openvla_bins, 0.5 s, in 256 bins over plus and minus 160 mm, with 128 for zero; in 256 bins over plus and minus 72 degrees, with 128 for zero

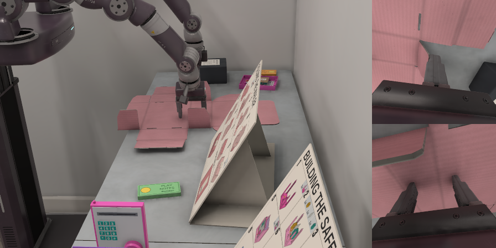R 22 -38 1628, 7 73 68, -100 3 8, 71. L 39 -163 1775, 6 90 42, 6 -42 90, 0. Base. Camera 666, -5 -91 -42

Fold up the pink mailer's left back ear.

128 128 128 128 128 128 193 126 160 93 128 128 128 0 128 128 128
